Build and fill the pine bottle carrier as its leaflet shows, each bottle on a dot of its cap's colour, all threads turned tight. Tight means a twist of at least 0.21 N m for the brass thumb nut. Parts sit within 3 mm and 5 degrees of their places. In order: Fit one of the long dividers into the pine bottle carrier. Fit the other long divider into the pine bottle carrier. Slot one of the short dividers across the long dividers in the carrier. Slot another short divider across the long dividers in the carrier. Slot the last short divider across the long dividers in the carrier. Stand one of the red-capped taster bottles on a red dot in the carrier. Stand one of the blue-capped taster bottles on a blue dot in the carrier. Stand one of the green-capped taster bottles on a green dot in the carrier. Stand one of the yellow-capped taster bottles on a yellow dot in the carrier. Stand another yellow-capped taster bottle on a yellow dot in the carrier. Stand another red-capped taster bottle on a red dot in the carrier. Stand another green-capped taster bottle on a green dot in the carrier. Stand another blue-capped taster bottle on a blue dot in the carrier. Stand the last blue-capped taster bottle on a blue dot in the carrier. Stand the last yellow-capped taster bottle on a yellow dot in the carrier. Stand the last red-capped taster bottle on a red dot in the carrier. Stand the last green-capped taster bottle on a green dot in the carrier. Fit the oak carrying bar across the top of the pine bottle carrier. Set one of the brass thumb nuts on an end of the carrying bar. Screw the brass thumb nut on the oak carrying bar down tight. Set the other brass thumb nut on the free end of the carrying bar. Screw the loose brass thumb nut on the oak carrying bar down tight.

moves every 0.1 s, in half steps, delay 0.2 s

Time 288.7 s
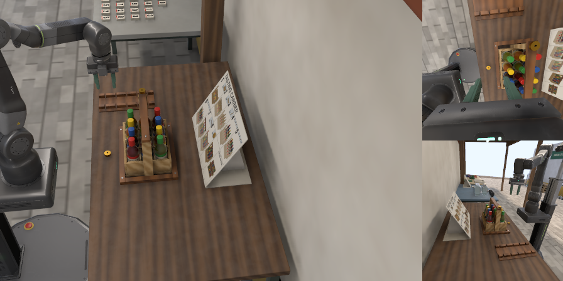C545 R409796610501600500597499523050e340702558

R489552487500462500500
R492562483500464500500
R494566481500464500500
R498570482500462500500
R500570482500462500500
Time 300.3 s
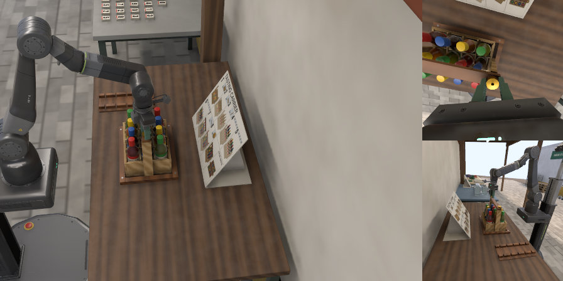C545 R452818567500600500546500411034e373710562

R498498498500492500500
R498498498500456500500
R498500500500416500500
R498500500500398500500
R498498500500396498500
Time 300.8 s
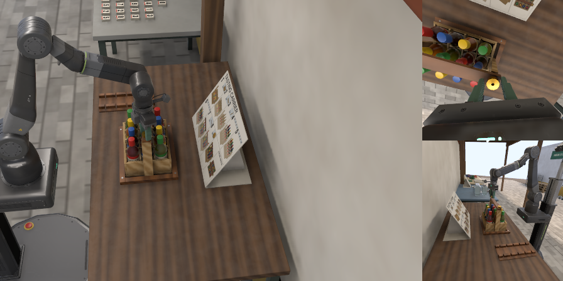C545 R452818567500600500558500419037e373710562

R498498500500396498500
R498498500500396500500
R498498500500396500500
R498498498500394500500
R498498498500394500500
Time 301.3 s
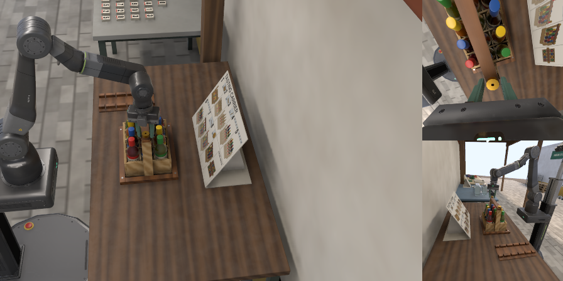C545 R452818567500600500599500514037e373710562

R498498500500396500500
R498500500500396500500
R498500500500396500500
R498498500500396498500
R498498500498396498500
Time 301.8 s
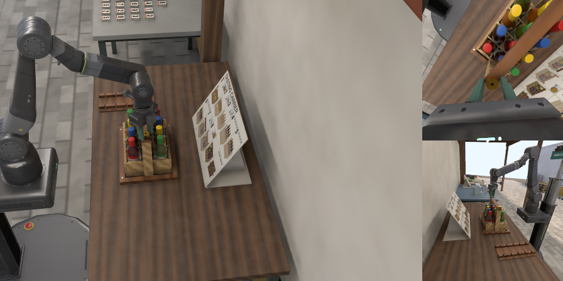C545 R452818567500600501541499591037e373710562

R498498500498396500500
R498498500500394500500
R498498498500394500500
R498498498500396500500
R498500500500396500500
